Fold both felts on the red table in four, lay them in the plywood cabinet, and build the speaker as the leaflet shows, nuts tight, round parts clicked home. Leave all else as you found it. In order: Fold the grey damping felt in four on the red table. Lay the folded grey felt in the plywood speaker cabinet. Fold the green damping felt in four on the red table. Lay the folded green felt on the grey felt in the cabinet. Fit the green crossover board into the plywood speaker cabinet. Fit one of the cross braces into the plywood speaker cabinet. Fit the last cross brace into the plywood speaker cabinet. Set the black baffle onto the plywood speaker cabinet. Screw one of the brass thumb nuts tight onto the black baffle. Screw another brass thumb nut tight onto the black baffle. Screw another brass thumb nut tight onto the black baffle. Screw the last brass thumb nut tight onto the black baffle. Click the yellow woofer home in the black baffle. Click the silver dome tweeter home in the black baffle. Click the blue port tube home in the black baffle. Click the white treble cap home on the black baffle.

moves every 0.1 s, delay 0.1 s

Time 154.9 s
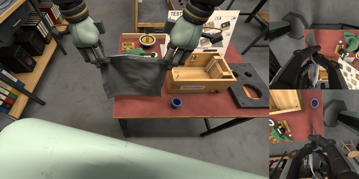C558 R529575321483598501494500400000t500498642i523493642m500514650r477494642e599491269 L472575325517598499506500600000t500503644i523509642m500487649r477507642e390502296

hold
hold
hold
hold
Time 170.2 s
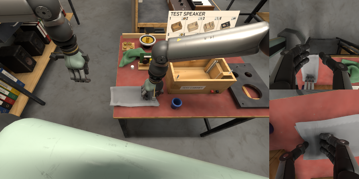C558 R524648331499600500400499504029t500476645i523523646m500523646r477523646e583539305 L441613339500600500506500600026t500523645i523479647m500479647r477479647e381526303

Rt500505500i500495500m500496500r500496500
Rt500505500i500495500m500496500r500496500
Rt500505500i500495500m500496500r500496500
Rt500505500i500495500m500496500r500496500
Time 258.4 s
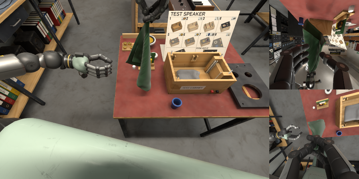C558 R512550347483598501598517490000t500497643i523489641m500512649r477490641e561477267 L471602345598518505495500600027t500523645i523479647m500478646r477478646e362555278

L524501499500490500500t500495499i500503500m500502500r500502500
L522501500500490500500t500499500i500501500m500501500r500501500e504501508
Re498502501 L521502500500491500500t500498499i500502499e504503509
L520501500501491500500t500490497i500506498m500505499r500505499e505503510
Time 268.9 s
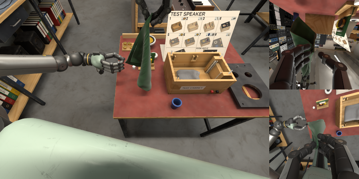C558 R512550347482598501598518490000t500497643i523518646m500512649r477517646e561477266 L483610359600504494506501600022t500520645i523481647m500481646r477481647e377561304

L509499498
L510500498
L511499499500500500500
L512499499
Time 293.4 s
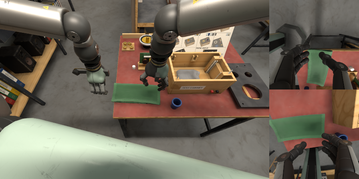C558 R523618329501600501599499486043t500469645i523530647m500530647r477530647e580509295 L460625331500600500507500600026t500523645i523479647m500478647r477479647e395526316

R501499500499518501500
R500500500500518501500e500503502
R501499501500518500500
R501499501500518500500
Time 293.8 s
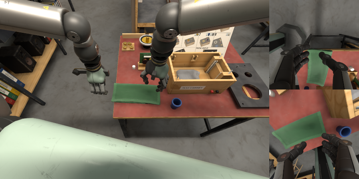C558 R523618329500600500592500460043t500469645i523530647m500530647r477530647e581511295 L460625331500600500506500600026t500523645i523479647m500478647r477479647e395526316

R501499500500518500500
R501499500500518500500
R501500501500518500500
R501500501500518500500
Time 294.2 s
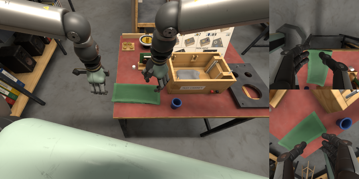C558 R523618330500600500577500436043t500469645i523530647m500530647r477530647e582513296 L460626331500600500506500600026t500523645i523479647m500478647r477479647e395526316

R500499500500518500500
R500499500500518500500
R501499500500518500500
R501499501500518500500
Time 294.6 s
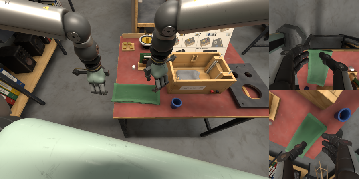C558 R523618331500600499556499417043t500469645i523530647m500530647r477530647e583515297 L460626331500600500507500600026t500523645i523479647m500478647r477479647e395526316

R501499501501518500500
R501500500501518500500
R501500499500518500500
R501499500500518500500
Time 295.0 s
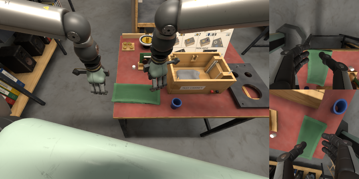C558 R523618331500600500531500405043t500469645i523530647m500530647r477530647e584518298 L460626331500600500506500600026t500523645i523479647m500478647r477479647e395526316

R501499501500518500500e499502501
R500499500500518500500
R500499500500518500500
R501499500500518500500
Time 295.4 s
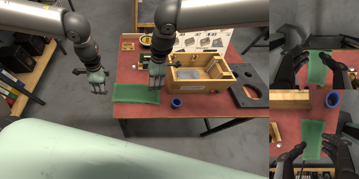C558 R523618332500600500504500400043t500469645i523530647m500530647r477530647e584519298 L460625331500600500506500600026t500523645i523479647m500478647r477479647e395526316

R501500500500518500500
R501500500500518500500
R501499500500518501500
R501500499500518501500e499498499
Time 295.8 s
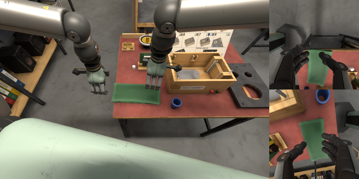C558 R523618333500600500477500403043t500469645i523530647m500530647r477530647e584521299 L460625331500600500506500600026t500523645i523479647m500478647r477479647e395526316

R502502499500518500500e496493498
R502503499500518500500
R502504500500518500500
R503505500500518500500
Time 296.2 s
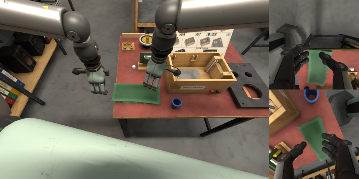C558 R524619333500600500451500413043t500469645i523530647m500530647r477530647e584520299 L460625331500600500506500600026t500523645i523479647m500478647r477479647e395526316

R504506500500518500500
R503507499500518500500
R503508499500518500500
R503509500501518500500
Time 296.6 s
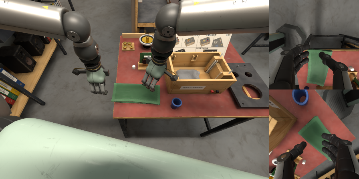C558 R525622333500600500429500430043t500469645i523530647m500530647r477530647e585524300 L460625331500600500506500600026t500523645i523479647m500478647r477479647e395526316

R504510499500518500500e502507502
R504510499500518500500
R503511499500518500500
R503512499500518500500
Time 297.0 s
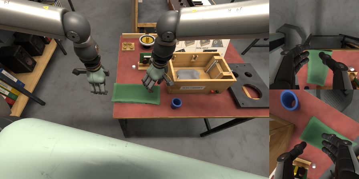C558 R526627333500600500412500452043t500469645i523530647m500530647r477530647e586527301 L460625331500600500506500600026t500523645i523479647m500478647r477479647e395526316

R503511500501518500500
R503512499500518500500
R502512498500518500500e499506502
R502515498500518500500e496502502
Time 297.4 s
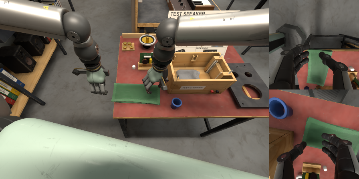C558 R527632333500600500403500478043t500469645i523530647m500530647r477530647e587533302 L460625331500600500506500600026t500523645i523479647m500478647r477479647e395526316

R502517499501518500500e498506502
R502515499500515501500e500511502
R502511499500510501500
R501505499500505500500
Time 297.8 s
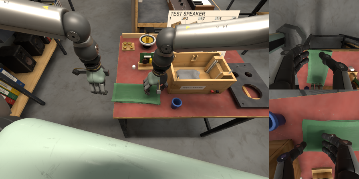C558 R528639333500600500400500502043t500469645i523530647m500530647r477530647e587535302 L460625331500600500506500600026t500523645i523479647m500478647r477479647e395526316

hold
hold
hold
hold
hold
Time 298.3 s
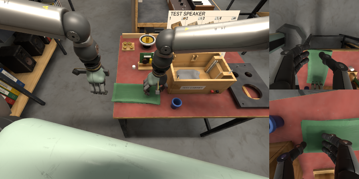C558 R527640333500600500400500504043t500469645i523530647m500530647r477530647e587536303 L460625331500600500506500600026t500523645i523479647m500478647r477479647e395526316

hold
R501499499
hold
R501499499
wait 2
R502503498
R503506497
R503510497
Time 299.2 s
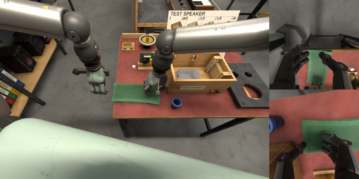C558 R528641333500600500400500504043t500469645i523530647m500530647r477530647e587537303 L460625331500600500506500600026t500523645i523479647m500478647r477479647e395526316

R503511497
R502511498
R501509498
R501507499
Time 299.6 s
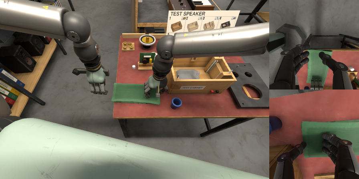C558 R529646333500600500400500504043t500469645i523530647m500530647r477530647e587540303 L460625331500600500507500600026t500523645i523479647m500478647r477479647e395526316

R501506499
R500504499
R500502498
hold
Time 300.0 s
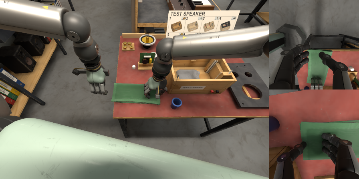C558 R529648333500600500400500504043t500469645i523529646m500529646r477529647e587541304 L460625331500600500506500600026t500523645i523479647m500478647r477479647e395526316

R501501499
hold
Rr500501500
Rt500502500i500499500m500499500r500499500
Rt500505500i500496500m500495500r500495500
hold
Rt500505500i500496500m500495500r500495500
R501501498t500505500i500496500m500495500r500495500
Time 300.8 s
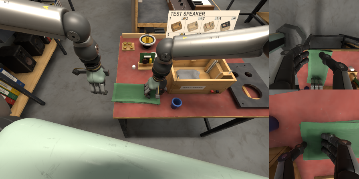C558 R529648333500600500400500504037t500472645i523527646m500527646r477527646e587542304 L460625331500600500506500600026t500523645i523479647m500478647r477479647e395526316

Rt500505500i500496500m500495500r500495500
Rt500505500i500496500m500495500r500495500
Rt500505500i500496500m500495500r500495500
Rt500505500i500496500m500495500r500495500
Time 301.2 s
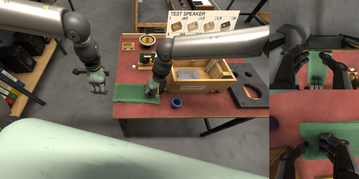C558 R529648333500600500400500504028t500476645i523523646m500522647r477522647e587542303 L460625331500600500506500600026t500523645i523479647m500478647r477479647e395526316

Rt500505500i500496500m500495500r500495500
Rt500505500i500496500m500495500r500495500
Rt500505500i500496500m500495500r500495500
Rt500505500i500496501m500495500r500495500
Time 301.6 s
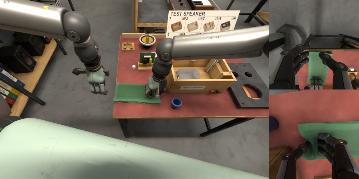C558 R529648333500600500400500504018t500481645i523519646m500517647r477517647e587542304 L460625331500600500507500600026t500523645i523479647m500478647r477479647e395526316

Rt500506500i500496501m500494500r500495500
Rt500506500i500495500m500494500r500495500
Rt500506500i500494500m500493500r500494500
Rt500507499i500494500m500493499r500494500
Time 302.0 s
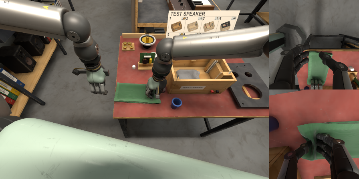C558 R529648333500600500400500504011t500485646i523514647m500514648r477512647e587542304 L460625331500600500506500600026t500523645i523479647m500478647r477479647e395526316

Rt500507499i500494500m500492499r500494499
Rt500502499i500494500m500494499r500493499
Ri500494499m500497498r500493499
Ri500493499m500497498r500493499
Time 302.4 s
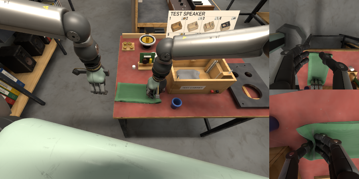C558 R529648333500600500400500504006t500487646i523509647m500511648r477508647e587541304 L460625331500600500506500600026t500523645i523479647m500478647r477479647e395526317

Ri500493499r500493499
Ri500496499r500497499
Rt500507498m500496499r500496498
Rt500510496i500497498m500494498r500495497
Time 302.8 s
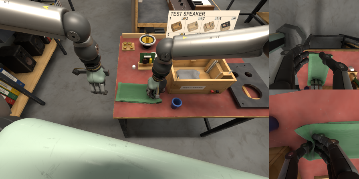C558 R528648333500600500400500504007t500486646i523504647m500510647r477505648e587541304 L460625331500600500506500600026t500523645i523479647m500478647r477479647e395526317

Rt500512495i500496497m500493497r500494497
hold
hold
Rt500510496
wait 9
Rt500514494i500494498m500491497r500492497
Rt500518492i500492497m500489496r500490496
Rt500519491m500488496
Rr500491496
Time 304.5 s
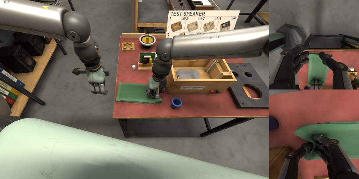C558 R529648333500600500400500504005t500488645i523503646m500511647r477503647e587542304 L460625331500600500506500600026t500523645i523479647m500478647r477479647e395526316

hold
Rm500488495
hold
R501500498
R501498498
R501495498
R500493499
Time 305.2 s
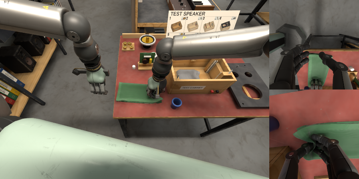C558 R529648333500600500400500504004t500489645i523502645m500510647r477502646e587541303 L460625331500600500506500600026t500523645i523479647m500478647r477479647e395526316

R499490499
R499488499
R498487499
R497486499
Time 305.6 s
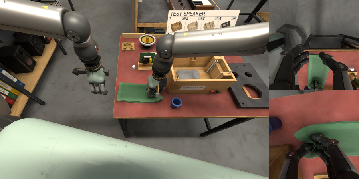C558 R528644333500600500400500504004t500489645i523501645m500511647r477501646e587539303 L460625331500600500506500600026t500523645i523479647m500478647r477479647e395526316

R496485499
R495484499
R495486499
R497489499e496492500
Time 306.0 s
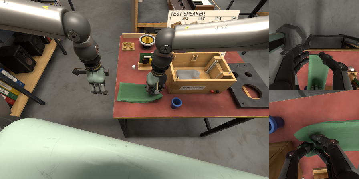C558 R526638333500600500400500504004t500489645i523501645m500511647r477500646e586536303 L460625331500600500506500600026t500523645i523479647m500478647r477479647e395526316

R499494499
hold
hold
hold
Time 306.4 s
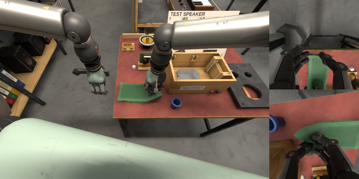C558 R525635333500600500400500504004t500489645i523501645m500511647r477500646e585534303 L460626331500600500506500600026t500523645i523479647m500478647r477479647e395526316

R499495499
R497490499
R495484499
R493480499
R491477499e491481497
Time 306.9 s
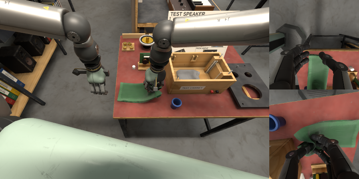C558 R524631333500600500400500504004t500489645i523501645m500511647r477500646e585532302 L460626331500600500507500600026t500523645i523479647m500478647r477479647e395526316

R491476499e488473495
R491475499
R490473500
R490473500
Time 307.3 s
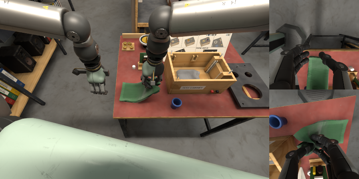C558 R520621333500600500400500505004t500489645i523501645m500511647r477500646e581522301 L460625331500600500506500600026t500523645i523479647m500478647r477479647e395526316

R490473500e489479494
R491472500e487474491
R493471500e489478491
R496472500e494484493
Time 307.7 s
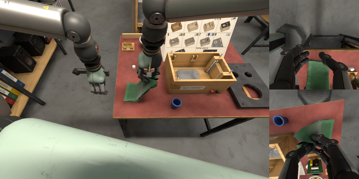C558 R515609334500600500400500504004t500489645i523501645m500511647r477500646e576513298 L460625331500600500506500600026t500523645i523479647m500478647r477479647e395526316

R498472500e496485493
R500472501e495481490
R502472502e493478487
R503472503e493481488
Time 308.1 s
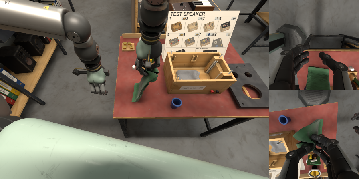C558 R514597335500600500400500505004t500489645i523501645m500511647r477500646e574506294 L460626331500600500506500600026t500523645i523479647m500478647r477479647e395526316

R504471504e494485490
R505472506e495487491
R505473506e492485489
R505473506e490482486
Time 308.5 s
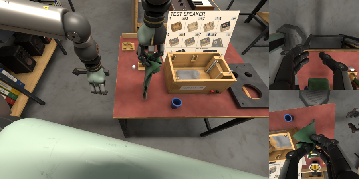C558 R515585337500600500400500505004t500489645i523501645m500511647r477500646e572498289 L460625331500600500506500600026t500523645i523479647m500478647r477479647e395526317

R506473506e490484487
R508474506500499500500
R510475506500498500500
R512475506
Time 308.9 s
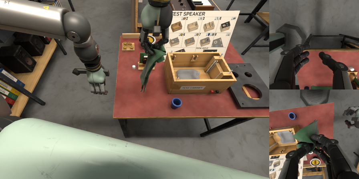C558 R517574340500600500400500504004t500489645i523501645m500511647r477500646e569491283 L460625331500600500506500600026t500523645i523479647m500478647r477479647e395526317

R513476506500499500500
R514476507500498500500e489488488
R515478507e487487486
R513481505501499499500
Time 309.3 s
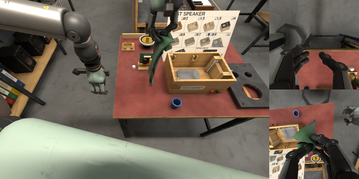C558 R523563344500600500400500502004t500489645i523501645m500511647r477500646e565486278 L460625331500600500506500600026t500523645i523479647m500478647r477479647e395526316

R510487503
R506493501
hold
hold
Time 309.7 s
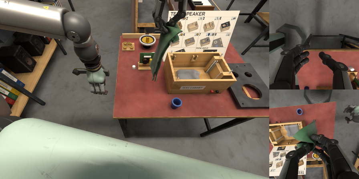C558 R527558346500600500400500501004t500489645i523501645m500511647r477500646e563483275 L460625331500600500506500600026t500523645i523479647m500478647r477479647e395526317

hold
hold
hold
hold
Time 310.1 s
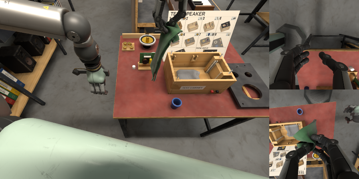C558 R527558346500600500400500501004t500489645i523501645m500511647r477500646e563483275 L460625331500600500507500600026t500523645i523479647m500478647r477479647e395526316

R501500498
hold
hold
hold
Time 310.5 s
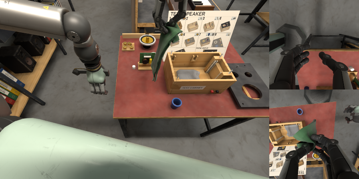C558 R527558346500600500400500501004t500489645i523501645m500511647r477500646e563483275 L460625331500600500506500600026t500523645i523479647m500478647r477479647e395526316

hold
hold
hold
hold
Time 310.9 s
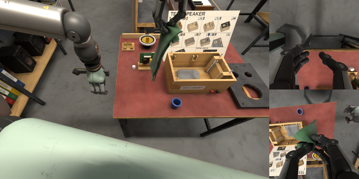C558 R527558346500600500400500501004t500489645i523501645m500511647r477500646e563483275 L460625331500600500506500600026t500523645i523479647m500478647r477479647e395526316

hold
hold
hold
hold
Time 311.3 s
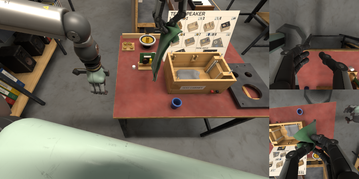C558 R527558346500600500400500501004t500489645i523501645m500511647r477500646e563483275 L460625331500600500506500600026t500523645i523479647m500478647r477479647e395526316

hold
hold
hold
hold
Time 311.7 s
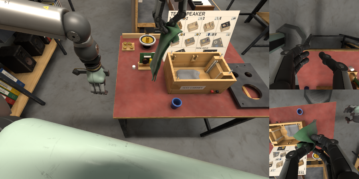C558 R527558346500600500400500501004t500489645i523501645m500511647r477500646e563483275 L460625331500600500506500600026t500523645i523479647m500478647r477479647e395526316

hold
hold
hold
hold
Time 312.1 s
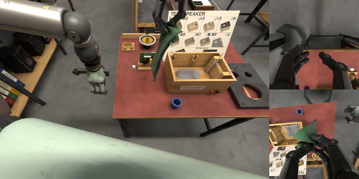C558 R527558346500600500400500501004t500489645i523501645m500511647r477500646e563483275 L460625331500600500506500600026t500523645i523479647m500478647r477479647e395526316

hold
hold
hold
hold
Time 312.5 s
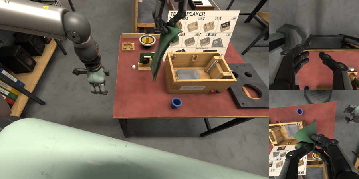C558 R527558346500600500400500501004t500489645i523501645m500511647r477500646e563483275 L460625331500600500506500600026t500523645i523479647m500478647r477479647e395526316

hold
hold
R506498504
R513497510
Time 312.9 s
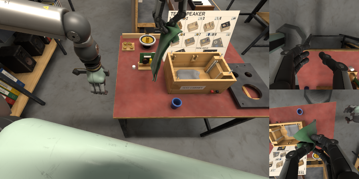C558 R527558346500600500400500501004t500489645i523501645m500511647r477500646e563483275 L460625331500600500506500600026t500523645i523479647m500478647r477479647e395526316

R521497516
R527497518
R530496517
R530497513
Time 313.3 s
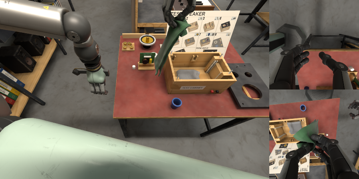C558 R536556354500600500400500501004t500489645i523501645m500511647r477500646e561485277 L460625331500600500506500600026t500523645i523479647m500478647r477479647e395526316

R531498509
R533499505
R534499502
R535500500
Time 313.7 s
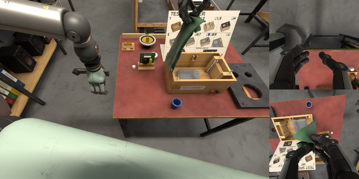C558 R550556358500600500400500501004t500489645i523501645m500511647r477500646e564486278 L460625331500600500506500600026t500523645i523479647m500478647r477479647e395526316

R535500500
R535501499
R535502498
R535504498e515507505
